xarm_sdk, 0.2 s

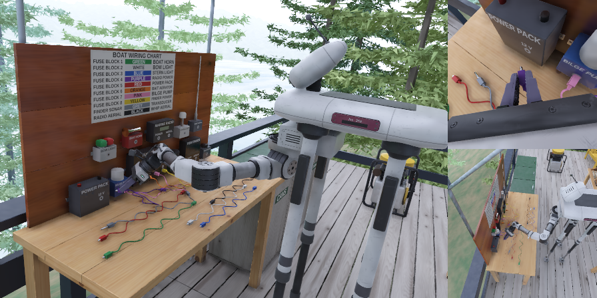R 818 272 104, 49 51 -71, 72 -70 0, 13. Base. Camera -141 1242 732, 44 -85 -30, -87 -49 11
arm.set_servo_cartesian([818.4, 272.3, 103.8, -179.8, -45.0, 45.6])
arm.set_gripper_position(99)
base.move(0.0, 0.0, 0.0)

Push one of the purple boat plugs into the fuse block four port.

arm.set_servo_cartesian([822.1, 213.9, 110.8, -179.8, -45.0, 38.6])
arm.set_gripper_position(54)
base.move(-0.1, 0.0, 0.0)
